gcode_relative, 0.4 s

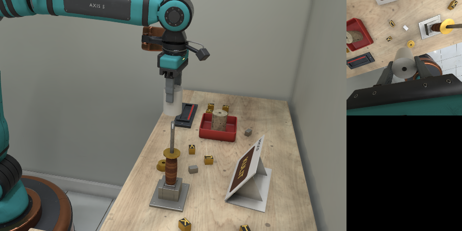R 661 -177 235, 0 1 -100, -47 -89 0, 53. Camera 510 -1026 614, 16 87 -46, 99 -16 3

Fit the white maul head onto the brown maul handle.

G91 G1 X-12.1 Y-76.1 Z45.9 A0.4 B0.0 C-6.9 S42.5
